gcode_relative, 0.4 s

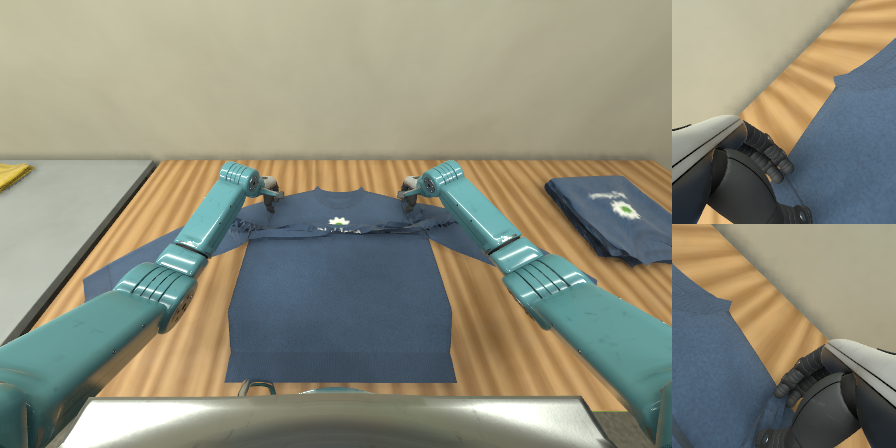R 641 -231 31, 0 0 -100, 100 -1 0, 36, tips 15 22 124, 21 72 125, 4 72 125. L 643 204 29, -1 -1 -100, -100 1 1, 36, tips 15 -21 124, 21 -73 126, 4 -72 125. Base. Head 0 52. Camera 139 0 569, 62 0 -79, 0 -100 0

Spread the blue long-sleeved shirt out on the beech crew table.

T1 G91 G1 X16.7 Y-0.3 Z-11.1 A0.0 B0.0 C0.0 S35.5
T2 G91 G1 X16.3 Y0.3 Z-11.2
